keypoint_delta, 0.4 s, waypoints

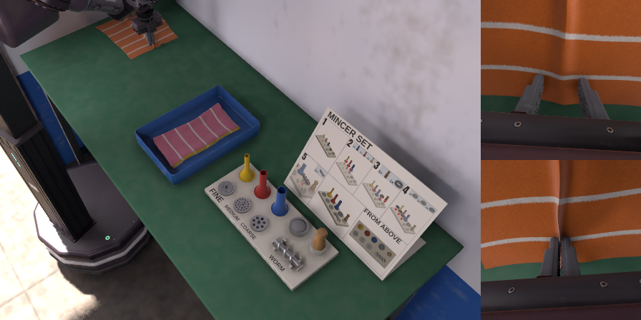R -381 1253 1546, 0 100 0, 80 0 60, 2. L -508 1249 1719, 0 100 0, -80 0 -60, 44. Base. Camera 1267, -1 80 60, 100 1 0

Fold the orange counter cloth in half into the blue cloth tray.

R499503499504500502497500496 L500501500495499496506499503 B500500500
